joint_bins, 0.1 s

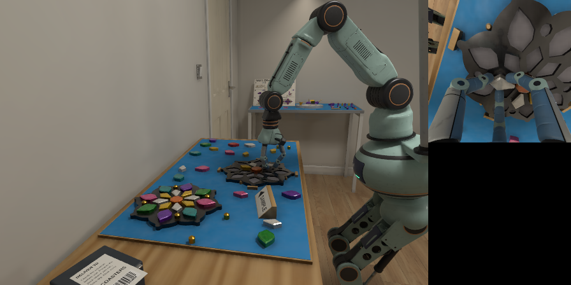R joints -18 29 113 -6 30 20, 406 144 44, -1 0 -100, 100 5 -1, 27, tips 0 -21 147, 19 11 146, -20 11 146. Torso joints 260. Base. Camera 359 1228 433, 24 -94 -26, -97 -24 -3

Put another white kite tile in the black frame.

128 129 128 128 127 128 23 128 128 128 128 128 128 128 128 128 128 128 128 128
